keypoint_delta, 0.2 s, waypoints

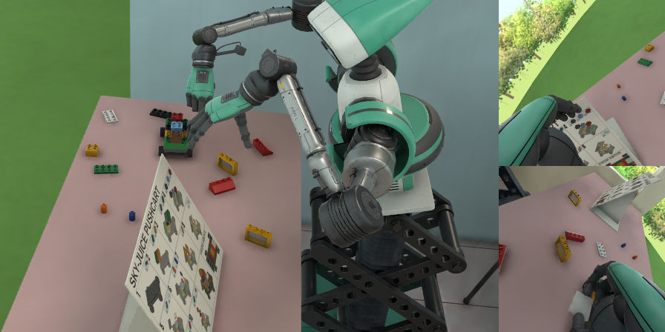R -26 1167 1930, 4 100 3, -4 4 -100, 16, tips 17 25 107, 18 67 107, 6 44 64, -10 42 57, -22 41 52. L 14 929 1441, 0 100 0, 100 0 -6, 96, tips 15 12 123, 21 -106 124, 4 -106 125, -12 -107 122, -28 -104 102. Base. Camera 1251, 5 57 82, 100 -8 0

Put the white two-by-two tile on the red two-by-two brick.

R425489505503498505506500514t500502499i500496499m500500501r500500500l500500500 L500500500501499500501499500 B500499500
